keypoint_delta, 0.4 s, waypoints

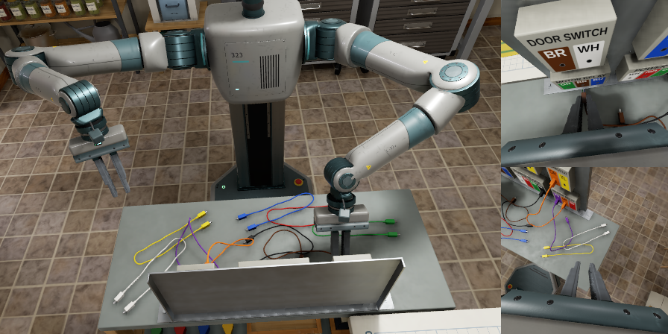R -384 776 587, 12 95 -29, -93 0 -38, 22. L 188 938 436, 2 88 -48, -100 0 -4, 11. Base. Camera 1002, -4 77 64, 100 5 0

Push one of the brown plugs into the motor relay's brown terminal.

R500500500 L501500489509499500488500499 B500500500
